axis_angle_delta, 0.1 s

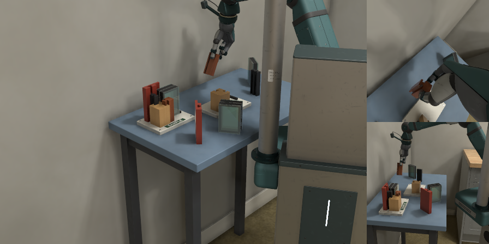R 433 425 149, -47 34 -82, 76 -31 -57, 10, tips 15 29 124, 16 63 125, 6 44 63. Base. Camera -1336 50 781, 86 24 -44, 26 -96 -2

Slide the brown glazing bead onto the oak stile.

position: -3.1 -1.5 1.2; rotation: 0.00 -0.18 0.98 17.7; gripper: 0.0; thumb: 0.1 1.3 -0.4; index: 0.2 -1.4 -0.5; middle: 0.0 0.0 0.1
base: 0.0 0.0 0.0
